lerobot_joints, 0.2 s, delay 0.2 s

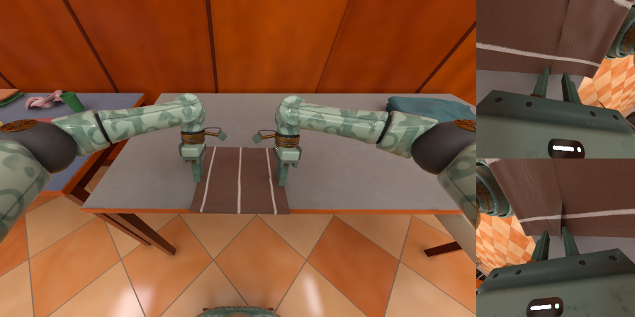R joints 100 27 -96 82 142 -113 2, 512 -139 791, -37 1 -93, 93 -1 -37, 26. L joints 99 24 -95 77 141 -116 1, 528 132 789, -37 0 -93, -93 0 37, 26. Torso joints 190. Base. Head 0 48. Camera 215 0 1220, 67 0 -74, 0 -100 0
{"right_j1.pos": 99.6, "right_j2.pos": 27.2, "right_j3.pos": -96.0, "right_j4.pos": 82.2, "right_j5.pos": 141.5, "right_j6.pos": -113.5, "right_j7.pos": 2.4, "right_grip.pos": 24, "left_j1.pos": 99.0, "left_j2.pos": 23.9, "left_j3.pos": -94.9, "left_j4.pos": 76.7, "left_j5.pos": 141.5, "left_j6.pos": -115.9, "left_j7.pos": 1.2, "left_grip.pos": 24, "t1.pos": 189.7, "forward.pos": 0.0, "left.pos": 0.0, "turn_left.pos": 0.0, "pan.pos": 0.0, "tilt.pos": 47.9}

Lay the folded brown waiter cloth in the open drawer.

{"right_j1.pos": 102.4, "right_j2.pos": 27.8, "right_j3.pos": -95.2, "right_j4.pos": 83.7, "right_j5.pos": 141.2, "right_j6.pos": -113.7, "right_j7.pos": 3.7, "right_grip.pos": 28, "left_j1.pos": 101.6, "left_j2.pos": 24.7, "left_j3.pos": -94.2, "left_j4.pos": 78.8, "left_j5.pos": 141.0, "left_j6.pos": -116.0, "left_j7.pos": 2.7, "left_grip.pos": 28, "t1.pos": 189.7, "forward.pos": 0.2, "left.pos": 0.2, "turn_left.pos": 0.0, "pan.pos": 0.0, "tilt.pos": 47.8}
